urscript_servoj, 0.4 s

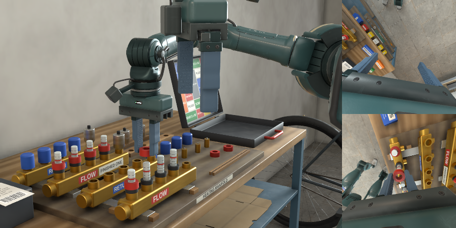R joints 106 31 -106 86 -76 84 7, 515 -150 167, 0 -1 -100, 71 -71 0, 30. L joints 134 33 -119 74 -55 98 -146, 504 230 362, 0 0 -100, 0 100 0, 110. Torso joints 421. Base. Camera 660 817 480, -20 -95 -24, -98 20 0
servoj([1.8416, 0.5423, -1.8487, 1.4976, -1.3308, 1.4611, 0.1209]) # right
rq_move(185) # right
servoj([2.3377, 0.5749, -2.0751, 1.2934, -0.9638, 1.7131, -2.5416]) # left
rq_move(0) # left
set_torso([0.421])
set_base([0.000, 0.000, 0.0000])

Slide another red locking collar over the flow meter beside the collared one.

servoj([1.8298, 0.5461, -1.8538, 1.5033, -1.3420, 1.4470, 0.1232]) # right
rq_move(194) # right
servoj([2.3371, 0.5746, -2.0751, 1.2925, -0.9636, 1.7132, -2.5419]) # left
